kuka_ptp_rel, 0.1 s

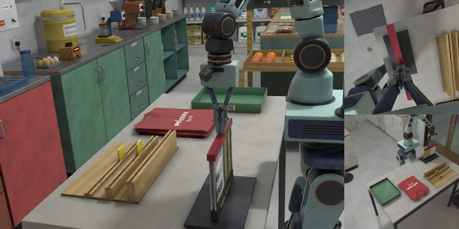R joints -1 8 47 131 -9 43 145, 269 242 1067, 2 1 -100, 100 -1 2, 0. Torso joints 447. Base. Camera 51 1332 1498, 30 -90 -33, -95 -29 -7

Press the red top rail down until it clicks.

PTP_REL {A1 -0.35, A2 0.53, A3 -0.21, A4 0.21, A5 -0.66, A6 -0.55, A7 0.65}
GRIP(0.1)
